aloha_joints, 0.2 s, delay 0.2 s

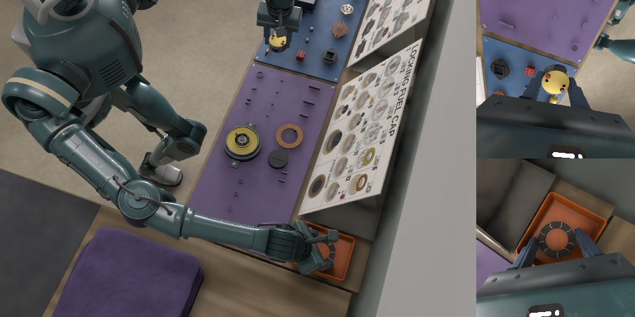R joints 82 24 -87 34 -73 57 -40, 716 -233 15, 39 36 -84, 68 -74 0, 73. L joints 95 59 -89 108 -86 94 -34, 433 270 96, -1 0 -100, -99 -12 1, 48. Torso joints 319. Base. Camera 696 -619 1182, -19 42 -89, 93 36 -3
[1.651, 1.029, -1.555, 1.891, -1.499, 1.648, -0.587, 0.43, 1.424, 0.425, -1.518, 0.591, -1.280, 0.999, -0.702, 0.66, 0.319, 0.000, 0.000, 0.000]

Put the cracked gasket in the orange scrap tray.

[1.652, 1.029, -1.554, 1.893, -1.498, 1.650, -0.586, 0.34, 1.432, 0.437, -1.521, 0.612, -1.284, 1.003, -0.689, 0.78, 0.319, 0.000, 0.000, 0.000]
